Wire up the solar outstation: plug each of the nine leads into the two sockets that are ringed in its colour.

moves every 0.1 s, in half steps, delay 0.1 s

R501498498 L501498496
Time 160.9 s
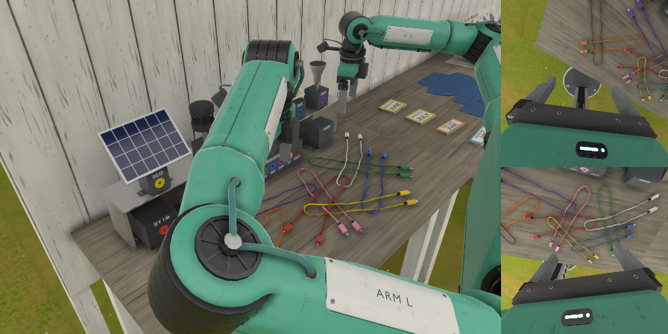C535 R566627510499600500545500589110e658589514 L505609397500600499545501589110e489569307

R501492498 L501494498
R501478496e496480501 L501480498e499484502
R501462496e496460501 L501462498e499466502
R501448496e496450501 L501448496e500454502
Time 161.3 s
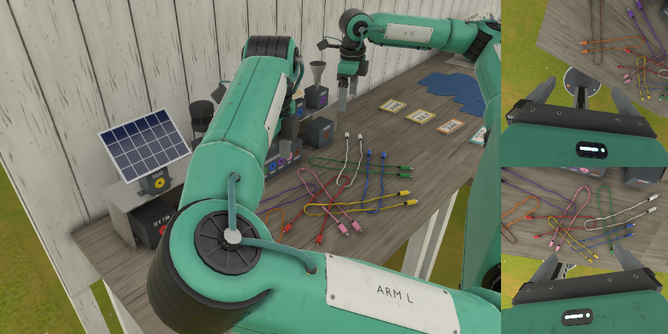C535 R566623510499600500545500589110e658585514 L505605398500600499545501589110e489565307

R501446496e494452500 L503446495e500456502
R501450498e494456500 L501452496e500460502
R501458498e496458501 L501460498e499464502
R501472498e498462500 L501474498e496468501
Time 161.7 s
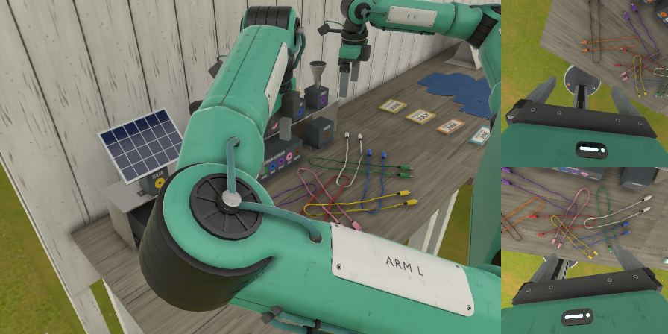C535 R566613510499600500545500589110e658576514 L505595397500600499545501589110e489556308

Le496482501
L501498496
hold
hold
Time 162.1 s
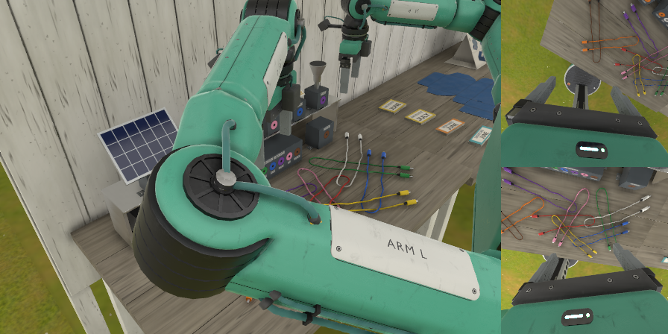C535 R566612510500600500545500589110e658573514 L505594397500600499545501589110e488553307

hold
B501502499
B504509492
B509521480
B516534468
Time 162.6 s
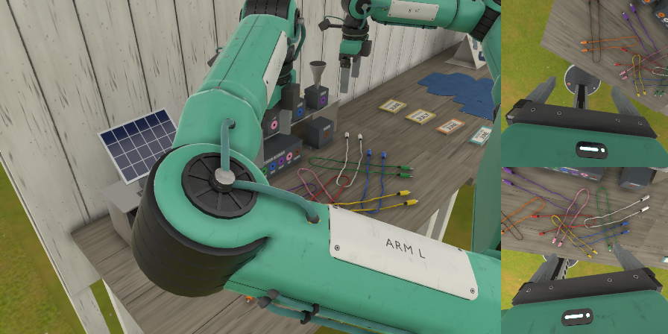C535 R567612510499600500546501589110e658573510 L505594398500600499546501589110e484553308

B522545459
B525552453
B527555449
R504498499 B527555449
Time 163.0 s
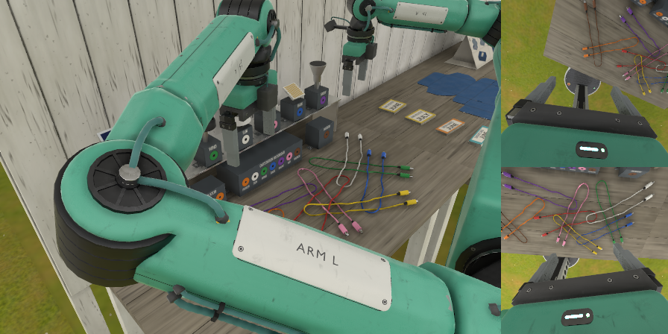C535 R568612502500600500557500582110e660573491 L492594399500600499557501582110e460554313

B525551452
B520543459
B515532470
B509520482
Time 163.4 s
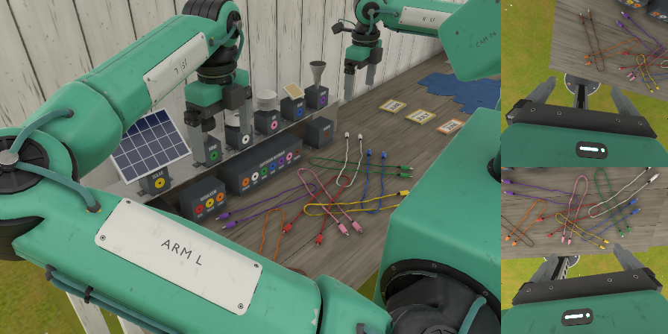C535 R570612495500600500567500574110e660573473 L481594403500600499567501574110e440553321

hold
hold
hold
hold
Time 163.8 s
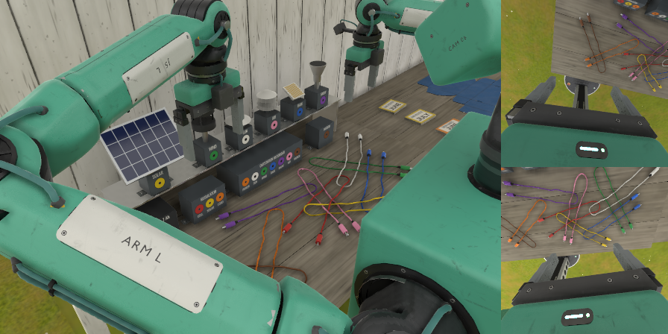C535 R571612494499600500569500572110e660573471 L480594403500600499569501573110e438553322

hold
hold
hold
hold
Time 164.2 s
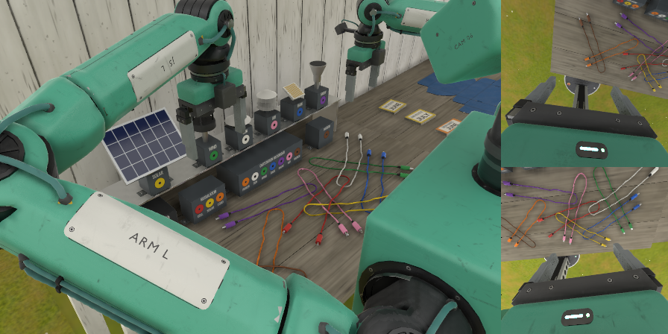C535 R570612494500600500569500572110e659573471 L479594404500600499569501573110e438553322

hold
hold
R497498495500502502500
R489502488497504505500
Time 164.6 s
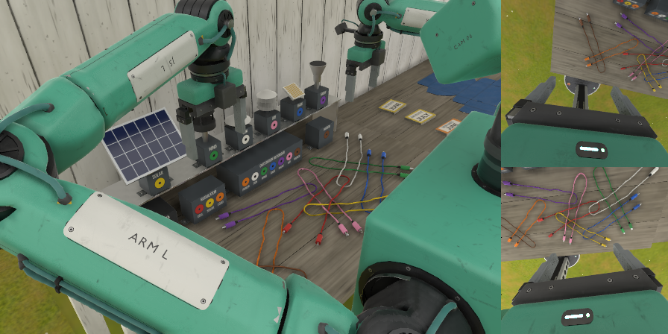C535 R571612494499600500569501572110e660573471 L480594404500600499569501572110e438553322

R483504482494508508500
R476508477490514511500
R468510471487520516500
R460510463484524519500
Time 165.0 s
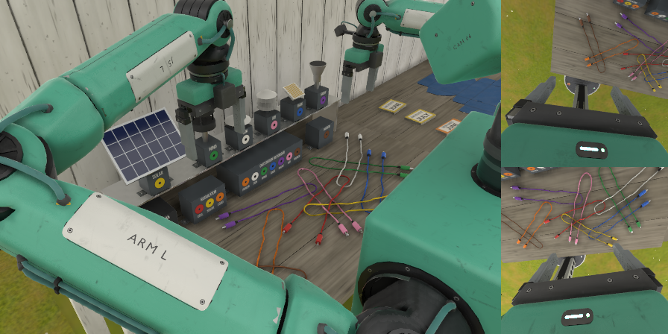C535 R566614491493600495574509566110e659575471 L480594404500600499569501573110e438553322

R454508456478530520500e496498501
R446508450472534521500
R440504443467540523500
R437500440458546523500 L499498496
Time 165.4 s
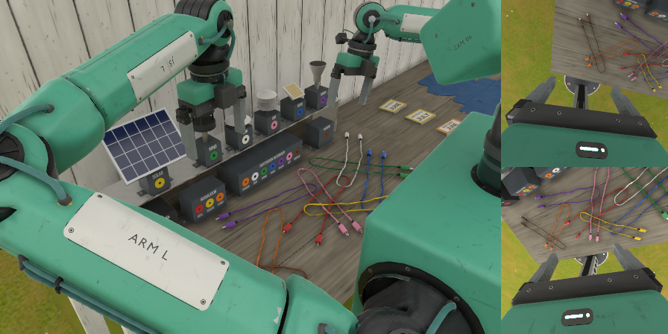C535 R556616482475595482584530545110e659575472 L480594404500600499569501572110e438553322

R435492438452552523500
R434484436445556520500e500508502
R432476437438560518500e500508502
R431468441430564516500e500512502
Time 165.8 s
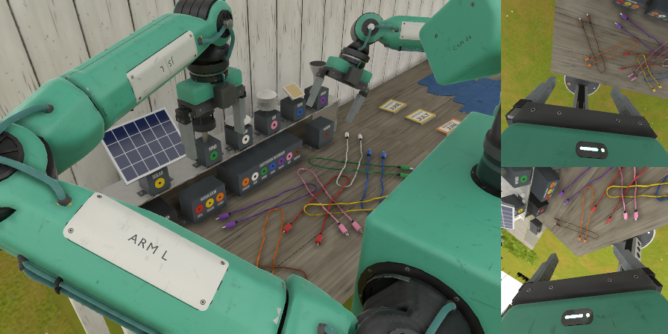C535 R542614470451580464586551496110e660578472 L480594404500600499569501572110e438553322

R432464451421566512500e500514502
R434458461411566508500
R440454476406568503500
R446454489399568499500
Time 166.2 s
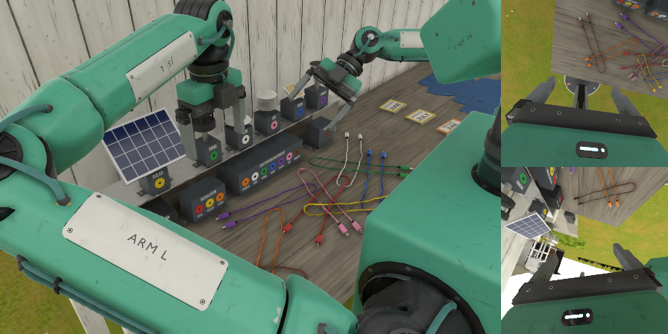C535 R528607461426550454565533432110e660581472 L480594404500600499569501573110e438553322

R452458504392568497500
R457466519387566494500
R468476535385564492500
R475486548383564495500
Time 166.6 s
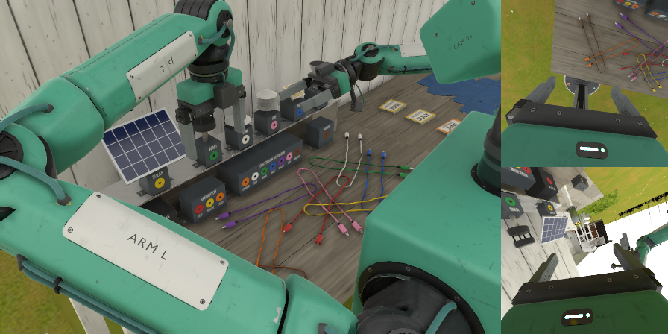C535 R518599463408520468523463410110e661583472 L480594404500600499569501572110e438553322

R484498560381564495500
R496510567381564495500
R509520574382566497500
R519530576383566501500e508512498
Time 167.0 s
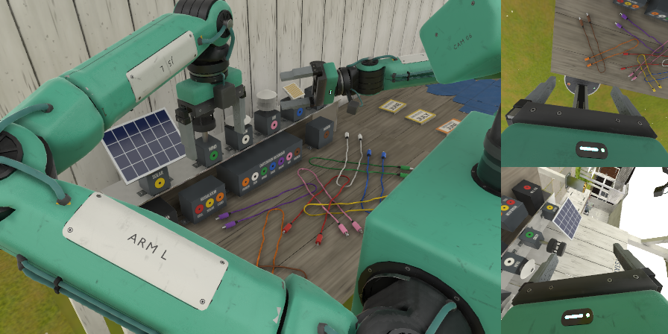C535 R515600477400510502490405470110e663586472 L480594404500600499569501572110e438553322

R531540575385568502500e506512499
R540546568391568503500e506510499
R550556557398568503500e501504498
R556560543406568503500
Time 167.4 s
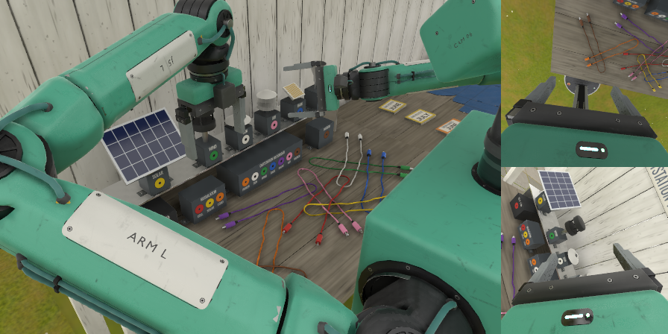C535 R522610493410524536499416554110e665588471 L480594404500600499569501572110e438553322

R561560528414566501500
R563558513421562499500
R562556501431558497500
R560552491439552495500
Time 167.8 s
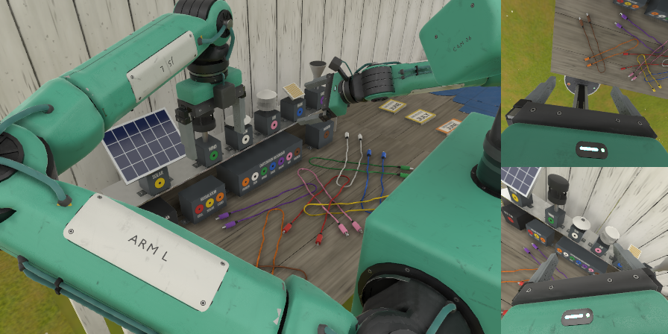C535 R535623498431551551534462586110e666589470 L480594404500600499569501573110e438554322

R556546486449546494500
R551538481455542493500
R544530478463536493500
R536522478471528493500
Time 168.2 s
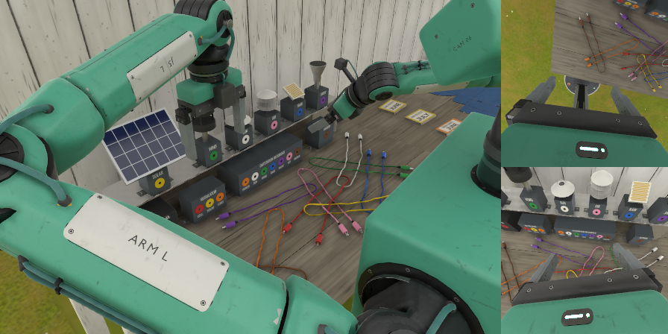C535 R547632496450572547561491579110e667590469 L480594404500600499569501572110e438554322

R530518480478522493500
R521512484484516496500
R512506491491510498500
R505500495
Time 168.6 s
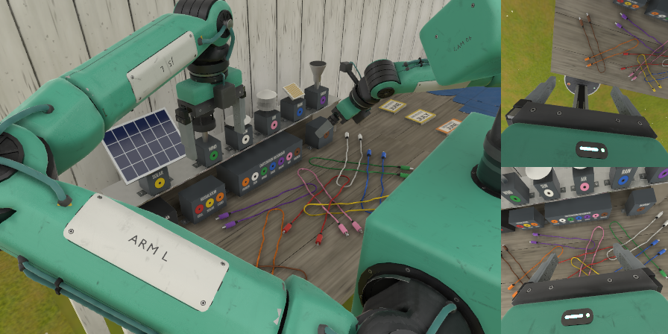C535 R552636492459580543572500569110e668590469 L480594404500600499569501572110e438554322

hold
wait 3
R499496494
R499494494
hold
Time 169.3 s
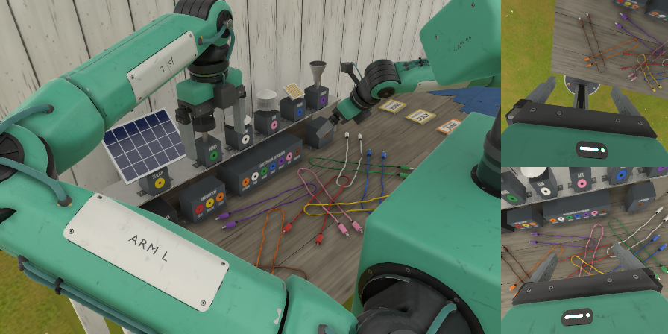C535 R552636492459581543573500569110e667590469 L480594404500600499569501572110e438554322

hold
hold
R510510524500502498460 L486500469
R522524552500506498460 L468500438
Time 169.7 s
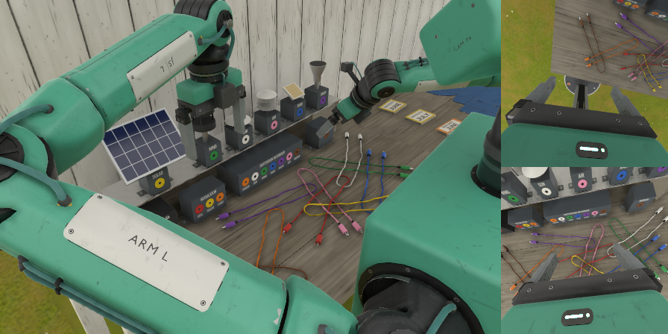C535 R553637494460581543573500568104e668590469 L479594402500600499569501572110e437554320

R531536575500512498460 L453498411e473516412
R536542586500514498500 L445498398e476518397
R542550601498518499500 L440498385e478526382
R545554610498520499500 L436498378e484534374
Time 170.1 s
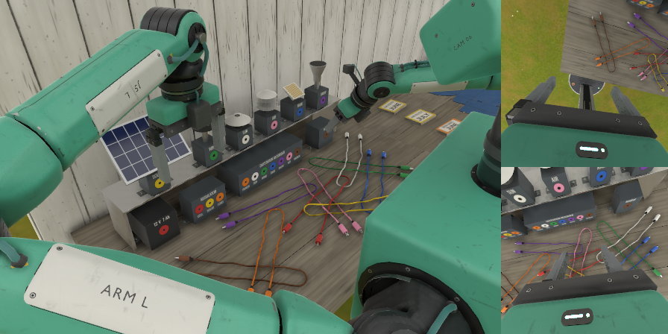C535 R560646513465582545579500561064e670592467 L468594382500600499569501572110e432558298

R546554614498522499500 L433498377e494538371
R546556616498524499500 L431500375e502544371
R546554616497524497467 L431498375e511546373
R548554614497524497500 L433498377e519550380
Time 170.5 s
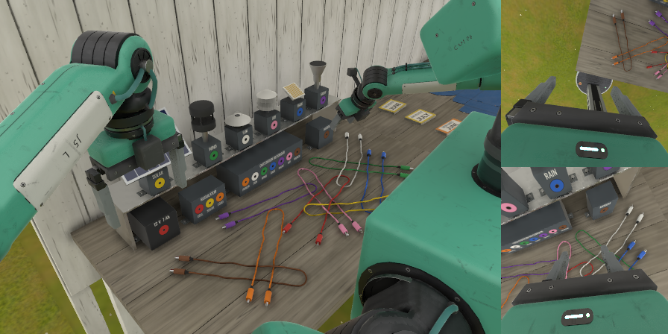C535 R570658538474584548588500547064e665592470 L453594356500600499569500572110e432567270

R548554616498526499500 L437498384e526546392
R546554614498526499500 L445498396
R546554616498524499500 L453498413
R546554614498522499500 L462498431
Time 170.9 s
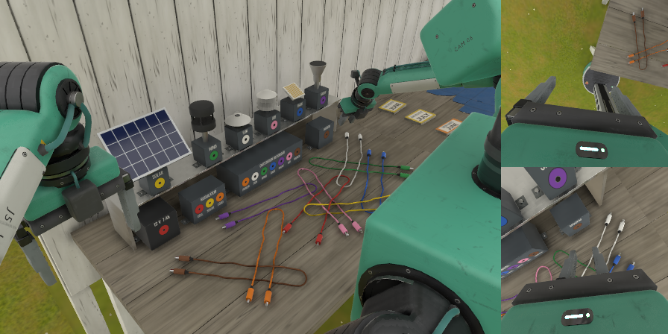C535 R580670562484586549595501530031e654593476 L442594334501600499569500572110e438577250

R542552609500520498500 L478498460
R538550600500518498500
R529548583500514500500
R520548563500510500500
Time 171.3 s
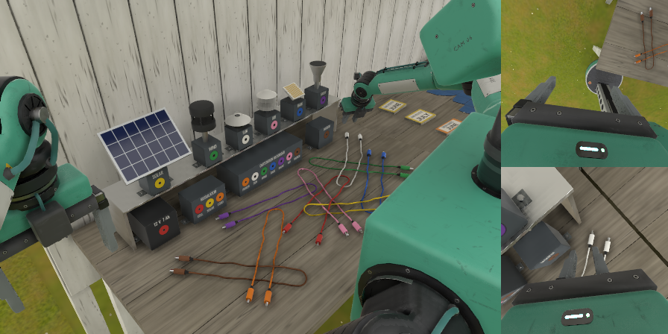C535 R588682584491586549598500518031e638599482 L439594330501600499569500572110e440579246

R512544538500506500500
R503536518 L503500495500500502500
R499518504
L501498496
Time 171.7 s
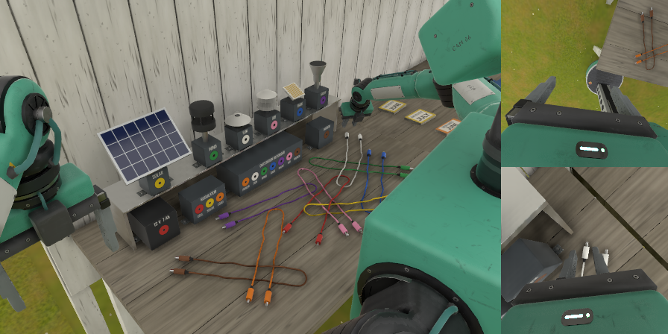C535 R590690589492587549599500515031e630605484 L439594330500600499569501572110e440579246

R500498498
hold
hold
hold
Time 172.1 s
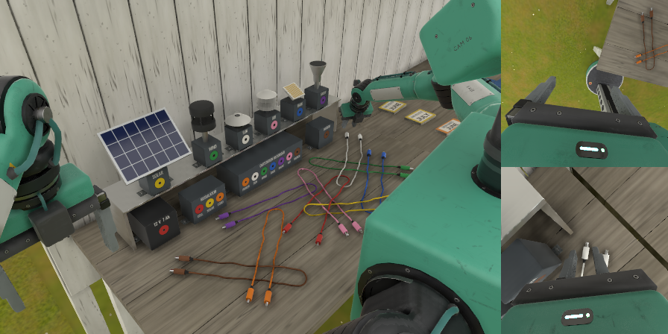C535 R590690590492587549599500515031e630606484 L439594330500600499569501572110e440579246

hold
L501498496
hold
L501498496
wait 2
R501518498500492500500
R501542498500484500500
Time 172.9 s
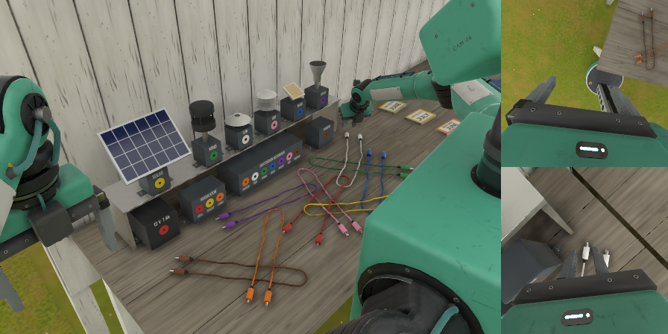C535 R590690590492587549599500516031e629607484 L439594329500600499569501572110e440579246

R501550498500486500500e473534499
R501544498
R500530498
R501522496 L501500496
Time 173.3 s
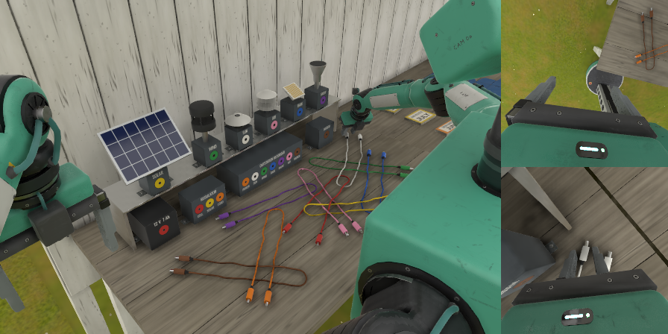C535 R590700590488587548597500524031e625613484 L439594329500600499569501572110e440579246

R501510496
hold
hold
R501504496498500499469
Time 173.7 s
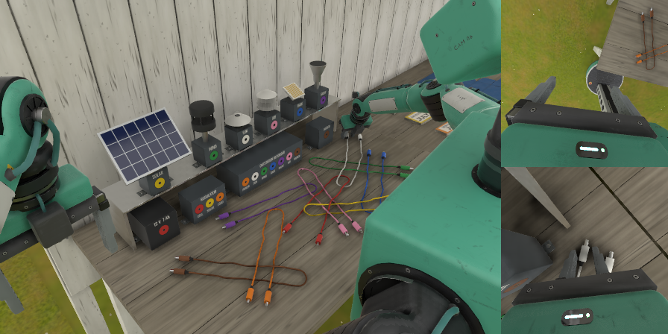C535 R590702590488586549597500523031e624614483 L439594329500600499569501572110e440579246

hold
hold
hold
hold
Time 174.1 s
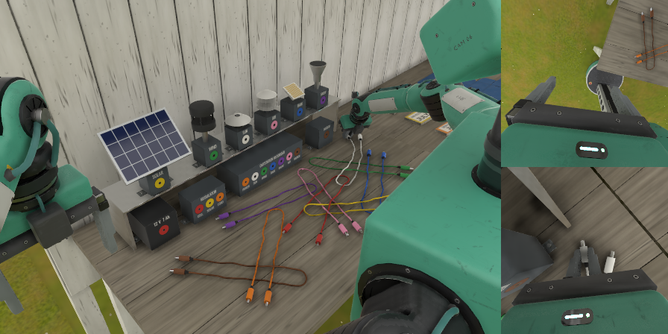C535 R589702590488587549597500523013e624614484 L439594329500600499569501572110e440579246

hold
R502474491
R498448478500498500500
R484444446500496500500
R467464411500492500500
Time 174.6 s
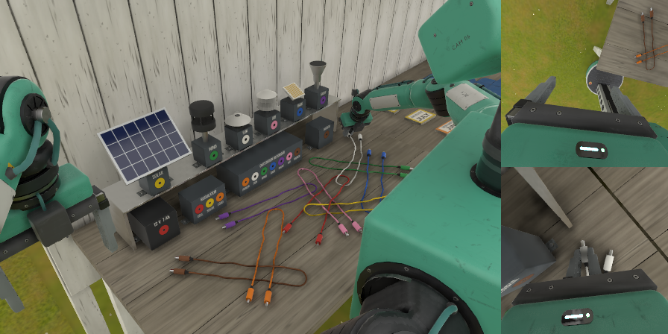C535 R589696587488587549597500524013e633606483 L439594330500600499569501572110e440579246

R444482393500488502500e553458491
R426492389500486502500e535470491
R416496387500484500500e517482496
R414498390500484500500e506490499
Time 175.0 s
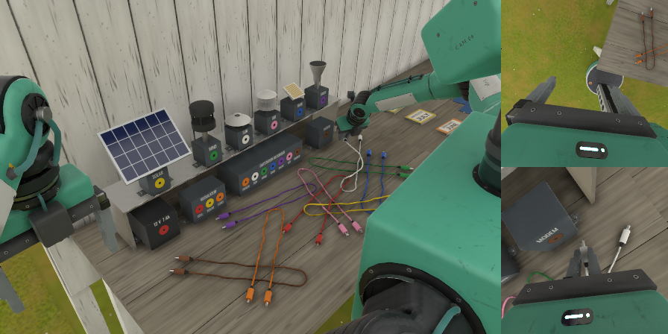C535 R576692565484586548595500532013e642598481 L439594329500600499569501572110e440579246

R412496388500482500500e496490501
R412496390500482500500e488496503
R413496392500482502500e475500508
R413498392500482502500e466498511
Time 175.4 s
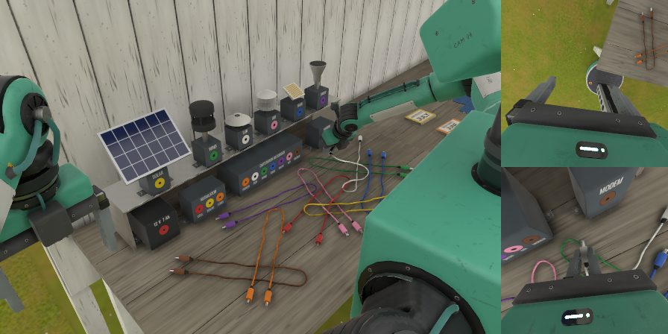C535 R557692542478586546590499544013e641597482 L439594329500600499569501572110e440579245

R409496393500482500500
R409496393500482500500
R409496395500482502500
R409496395500482502500e433504513
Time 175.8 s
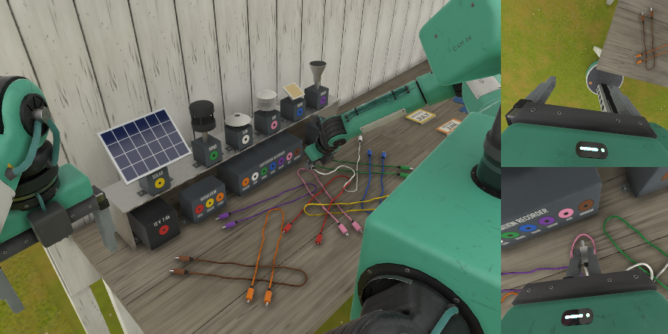C535 R538692520471586543583500556013e632599484 L439594329500600499569501572110e440579246

R411496403500484500500
R413496409500486500500
R418498428500490500500e419508506
R424500451500492502500
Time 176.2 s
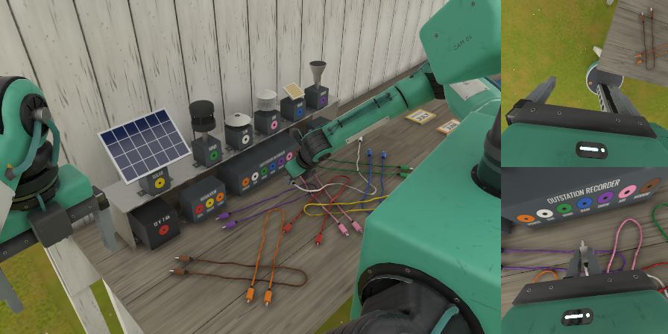C535 R519691500467585540577500564013e616600486 L439594329500600499569501572110e440579246

R435502481500494502500
R451506502
R470502514500498500500
R485500512
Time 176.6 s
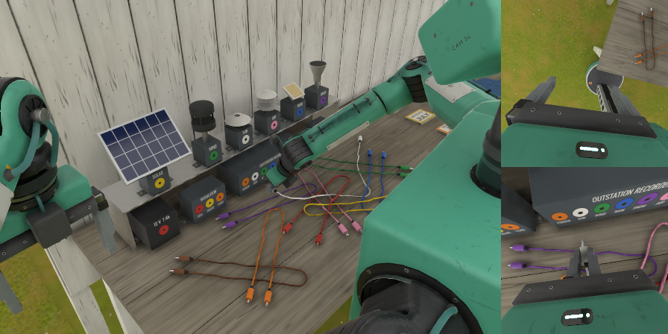C535 R506692497465585539574500567013e606601486 L438594329500600499569501572110e440579246

R494498510
R499498504
hold
hold
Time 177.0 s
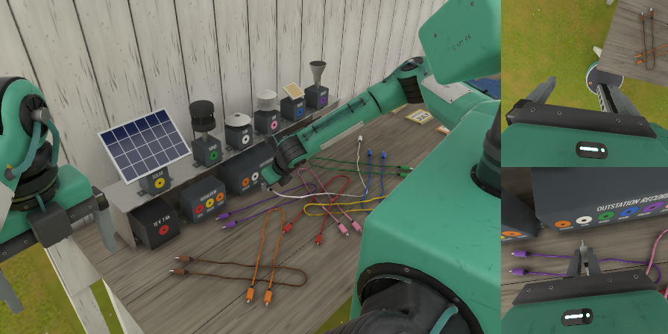C535 R504692499465585539574500567013e605601486 L439594329500600499569501572110e440579245

hold
hold
R504500501
R505500503
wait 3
R494494518
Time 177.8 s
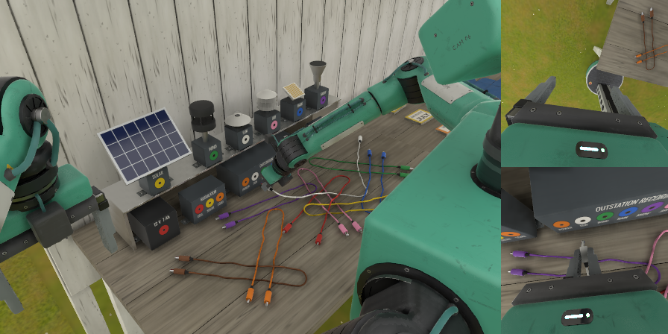C535 R504693499465585539574500567013e605601486 L439594329500600499569501572110e440579246

R487490536498500500500e485488500
R483490537
R484494525
R487498516
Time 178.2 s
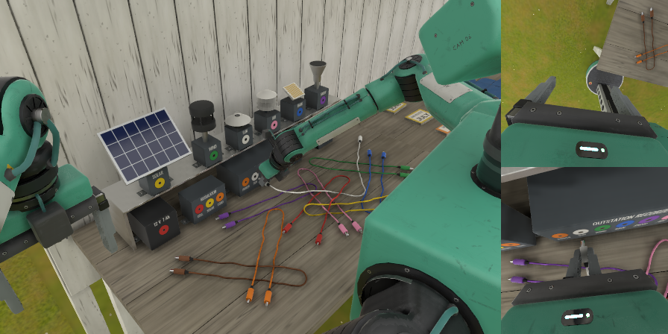C535 R501691506465586538574500567013e602600486 L438594329500600499569501572110e440579246

R491498513502500501500
R489498513503500505500
R486500516505500505500
R488500518497500497500
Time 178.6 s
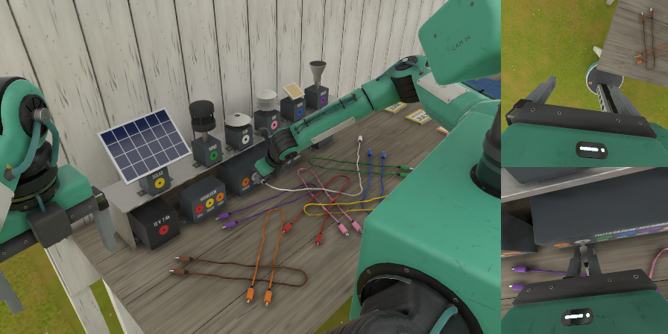C535 R499691508463584539574501567013e601601486 L439594329500600499569501572110e440579246

R488498518489500488500
R487500520500500500500e477494498
R487502520514502513500
R491502515509500510500
